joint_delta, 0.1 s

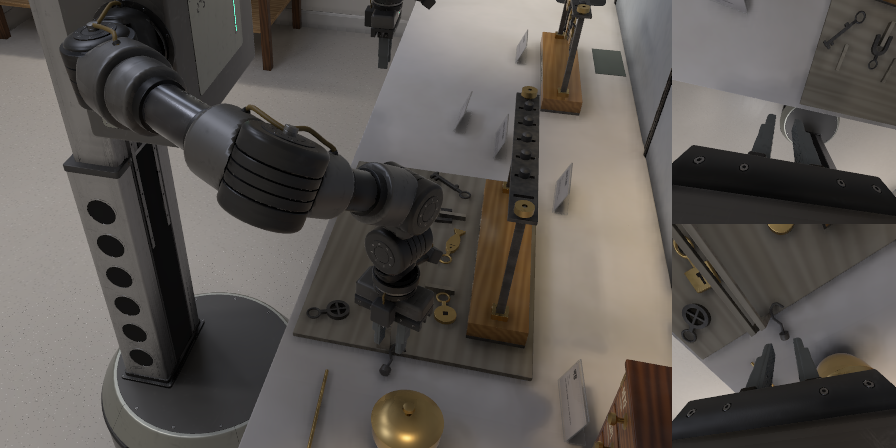R joints 96 39 -125 100 -58 0 -101, 506 -320 819, 0 0 -100, 94 -33 0, 27. L joints 125 50 -127 139 -68 8 -8, 375 328 982, 0 0 -100, -1 -100 0, 24. Torso joints 727. Base. Camera 578 -1038 1647, -17 75 -64, 97 23 1

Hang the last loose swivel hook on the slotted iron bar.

R463503516478502480454500 L501500500500499501500500 B500500500
